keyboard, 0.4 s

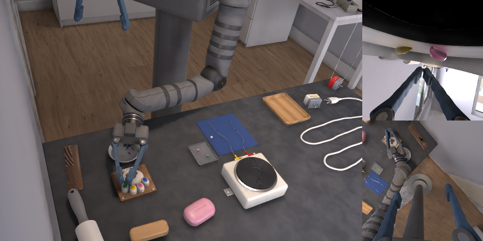R -181 425 869, 0 100 0, -98 0 20, 124. L -84 722 557, -1 25 -97, 100 0 -1, 3. Camera 773, 6 67 74, 100 -9 0

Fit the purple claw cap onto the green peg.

L> f4 x3
